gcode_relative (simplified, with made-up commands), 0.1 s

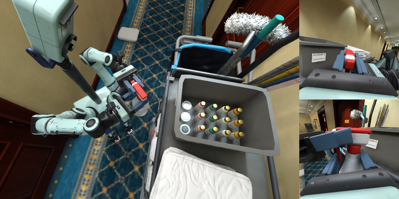R 218 194 1415, -8 100 -2, 98 8 19, 60. L 212 189 1476, 97 2 24, 2 -100 1, 30. Camera 428 67 1956, -30 26 -92, 57 82 5

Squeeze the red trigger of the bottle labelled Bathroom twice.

T1 G91 G1 X0.0 Y0.0 Z0.0 A0.0 B0.0 C0.0 S83.6
T2 G91 G1 X0.0 Y0.0 Z0.0 A0.0 B0.0 C0.0 S0.0
